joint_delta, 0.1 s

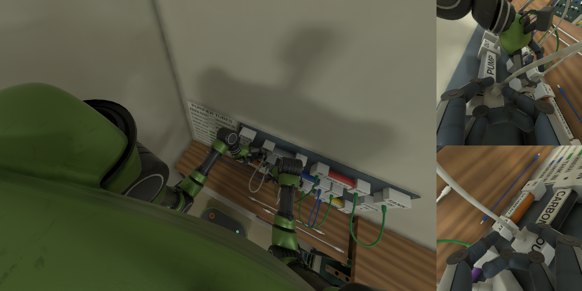R joints -16 -2 108 -7 -111 -37, 473 -79 1003, 36 40 -84, 51 67 54, 14, tips 0 -24 146, 12 36 146, -12 -22 98. L joints -9 -5 114 33 -102 -34, 476 -5 1106, 40 -84 -38, -48 16 -86, 0, tips 0 -4 140, 12 -33 147, -12 20 99. Torso joints 806. Base. Camera 91 33 1795, 43 24 -87, 49 -87 0

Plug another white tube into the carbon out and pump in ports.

R499467525528559559499t500500500i500501500m500500500 L499500501500500501500t500499499i500500500m500502499 B500500500
